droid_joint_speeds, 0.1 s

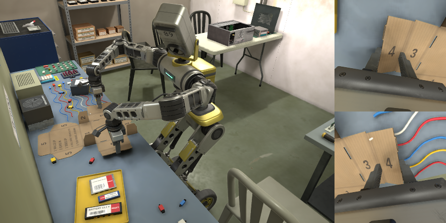R joints 97 61 -104 105 -85 78 -133, 430 -273 38, 0 9 -100, -7 -99 -9, 42. L joints 108 33 -120 98 -74 65 -125, 455 131 37, 0 -8 -100, -5 -100 8, 42. Torso joints 271. Base. Camera 654 1000 815, -39 -73 -56, -89 46 1

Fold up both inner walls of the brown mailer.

[0.14, -0.11, 0.10, 0.04, 0.12, 0.16, 0.16, 0.64, 0.25, -0.18, -0.08, -0.01, 0.26, 0.00, 0.06, 0.64, -0.012, 0.000, 0.000, 0.00]
